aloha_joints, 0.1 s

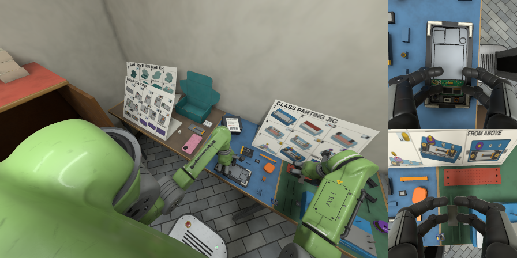R joints 7 -26 94 45 143 115 -134, 553 -254 110, 34 -3 -94, -1 -100 3, 8, tips 18 -14 129, 18 10 128, -18 15 131, -18 -15 131. L joints -11 -29 75 61 65 -128 63, 444 41 20, 0 -34 -94, -100 -2 0, 31, tips 18 24 131, 18 -23 131, -18 -25 130, -18 25 131. Torso joints 705. Base. Camera 97 42 696, 54 35 -76, 54 -84 0
[-0.194, -0.499, 1.308, 1.061, 1.142, -2.232, 1.095, 0.25, 0.018, 0.024, 0.131, 0.018, -0.023, 0.131, -0.018, -0.025, 0.130, -0.018, 0.025, 0.131, 0.123, -0.461, 1.647, 0.793, 2.490, 1.999, -2.343, 0.06, 0.018, -0.014, 0.129, 0.018, 0.010, 0.128, -0.018, 0.015, 0.131, -0.018, -0.015, 0.131, 0.705, 0.000, 0.000, 0.000]

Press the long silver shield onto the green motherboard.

[-0.193, -0.499, 1.307, 1.060, 1.144, -2.232, 1.095, 0.21, 0.018, 0.022, 0.131, 0.018, -0.021, 0.131, -0.018, -0.026, 0.131, -0.018, 0.025, 0.131, 0.123, -0.460, 1.647, 0.793, 2.490, 1.999, -2.343, 0.06, 0.018, -0.013, 0.129, 0.018, 0.010, 0.129, -0.018, 0.010, 0.128, -0.018, -0.010, 0.128, 0.705, 0.000, 0.000, 0.000]
